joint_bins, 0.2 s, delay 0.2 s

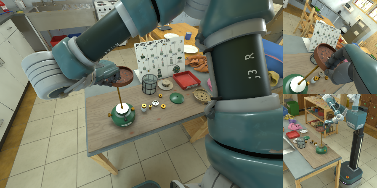R joints 132 11 -115 117 -94 103 -42, 470 -27 334, 22 -22 -95, 67 -67 31, 0, tips 15 41 123, 22 52 124, 6 52 125, -10 42 56, -22 42 51. Torso joints 707. Base. Head -20 48. Camera 127 -27 627, 63 -23 -74, -34 -94 0

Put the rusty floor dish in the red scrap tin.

122 156 109 137 101 119 120 0 128 128 128 128 128 128 128 128 128 128 128 128 128 128 128 128 128 128 128 128 128
